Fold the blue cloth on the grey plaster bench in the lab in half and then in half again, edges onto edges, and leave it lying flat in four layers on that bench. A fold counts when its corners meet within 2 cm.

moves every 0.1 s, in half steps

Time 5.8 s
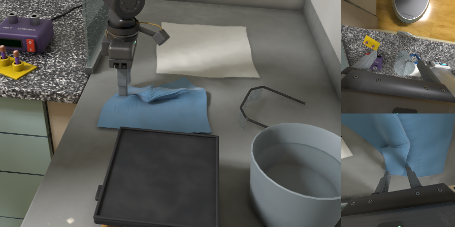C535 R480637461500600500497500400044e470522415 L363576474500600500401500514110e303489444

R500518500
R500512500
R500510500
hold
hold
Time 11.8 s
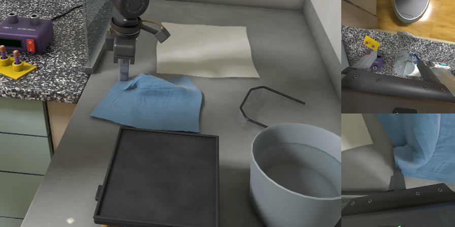C535 R478640478494599510504510401000e469530422 L363575474500600500401500514110e303489444

R499504528506504503500
hold
R501506506
hold
hold
R500492502
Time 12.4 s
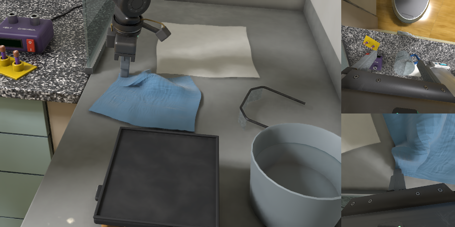C535 R478640481493599513502513401000e469531423 L363575474500600500401500514110e303489444

R500480500500500500513
R499476494496508499500
R496480484494516497529
R493482479492520497500
R495482478490524497518
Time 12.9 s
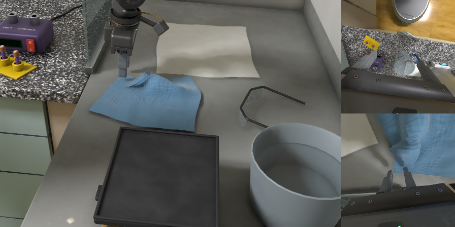C535 R477635479495599510493510401029e468527422 L363575474500600500401500514110e303489444

R495482476487526496500
R495482478489524495515
R495484478489522495500
R496486480490520497500
R497490488
